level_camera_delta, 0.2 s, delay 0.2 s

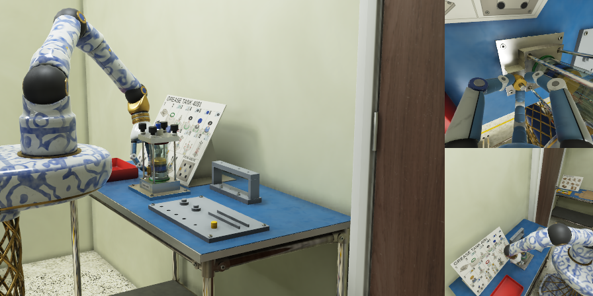R -238 415 1863, 20 93 -32, -8 -31 -95, 21, tips 0 -17 144, 17 9 148, -16 12 146. Base. Camera 472, 0 19 98, 100 0 0

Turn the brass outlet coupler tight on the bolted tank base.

R500502499491463513506t500497500i502501500m498501500 B500500500
